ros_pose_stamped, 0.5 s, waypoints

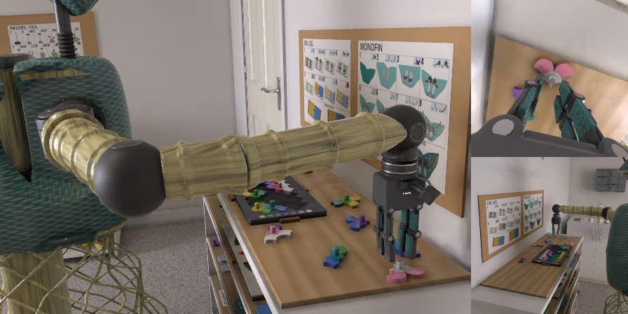R 728 -611 58, -1 0 -100, -100 -8 1, 30. Base. Camera 329 -1420 479, 12 96 -26, 99 -13 -5
pose: {position: {x: 0.7279, y: -0.6108, z: 0.0582}, orientation: {x: 0.734, y: -0.679, z: -0.002, w: 0.003}}
gripper: {position: 0.0300}
base: {forward: 0.0000, left: 0.0000, turn_left: 0.000}

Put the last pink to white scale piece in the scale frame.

pose: {position: {x: 0.7277, y: -0.6119, z: 0.0427}, orientation: {x: 0.734, y: -0.679, z: -0.003, w: 0.003}}
gripper: {position: 0.0012}
